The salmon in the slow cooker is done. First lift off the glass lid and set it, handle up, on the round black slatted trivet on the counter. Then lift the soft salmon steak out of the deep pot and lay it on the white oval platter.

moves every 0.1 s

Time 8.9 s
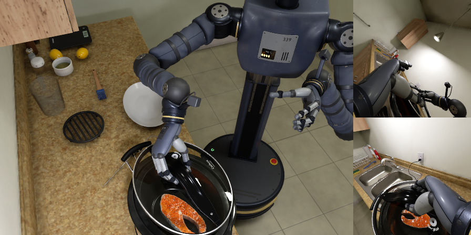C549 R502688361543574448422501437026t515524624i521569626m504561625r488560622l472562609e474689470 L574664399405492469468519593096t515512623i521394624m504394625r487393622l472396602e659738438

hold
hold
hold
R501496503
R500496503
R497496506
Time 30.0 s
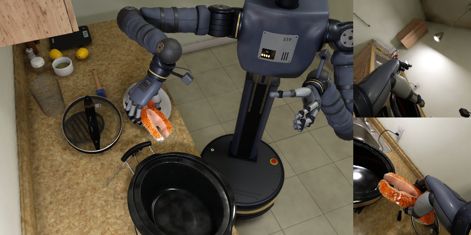C549 R476693418499600498423498436041t518516624i521572625m504574625r487579622l471577609e459663505 L574664399405492469468519593096t515512623i521394624m504394625r487393622l472396602e659738438

R480503549501502500500m500496499
R481508548501503500500i500491499
R483514547500503500500t498516497m500495499
R486519546500503500500
R488524544t498514498i500493499l502498500
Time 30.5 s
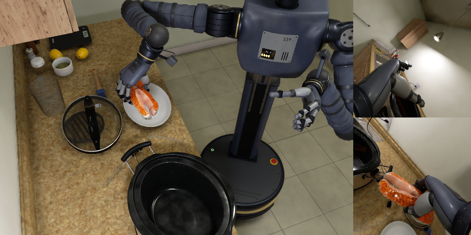C549 R466698442498600498420498440039t518518624i521570625m504573625r487578622l471577609e460672534 L574664399405492469468519593096t515512623i521394624m504394625r487393622l472396602e659738438

R490528542501502500500t498512499
R493532540501503500500t498509499i500495499m500497499e518517549
R496535538500503500500t498508500i499496500m500498500r500499500l501499500e522517546
R497537536500503500500t498508499i499497500e525514545
R498538536t498510499i500495499
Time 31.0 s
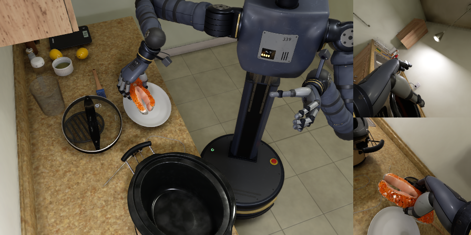C549 R462718466498600499417498444044t517514625i521572626m504573625r487579622l471578609e472681561 L574664399405492469468519593096t515512623i521394624m504394625r487393622l472396602e659738438

R499539536500502500500t499514498m500496499
R500539536500503500500t499519498i500491498m500495499r500498500e531503536
R500538535t499521497i499490498e532502533
R500538535500502500500t499521497m500495499r500497499e533503529
R500538534500503500500t499518497e531503525
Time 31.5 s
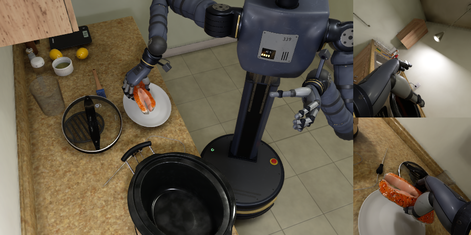C549 R462741486498600499415498447038t517518624i521570625m504572625r487578622l471579609e490682580 L574664399405492469468519593096t515512623i521394624m504394625r487393622l472396602e659738438

R501537531t499513498i500494499e528505519
R504533522501501500500t498508499i500496499m500498499r500499500e517503512
R507530513500501500500t498506500i500497500e504497503
R507526507500501500500t498505500i500497500m500499500e499500499
R507521503e500507499
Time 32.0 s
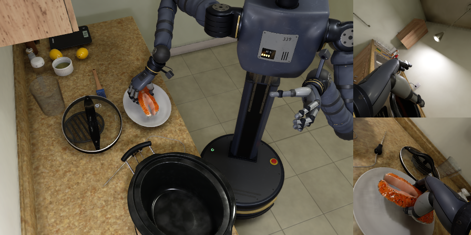C549 R464759497498600499414498450044t517514625i521572625m504573625r487578622l471579609e497684586 L574664399405492469468519593096t515512623i521394624m504394625r487393622l472396602e659738438

R506515501t499513498i500494499m500497499e506515502
R504510501t499518497i500491498m500495498e510518503
R503504501t500523496i500489498m500494498r501498500e508512502
Re502503500
Rt499518497
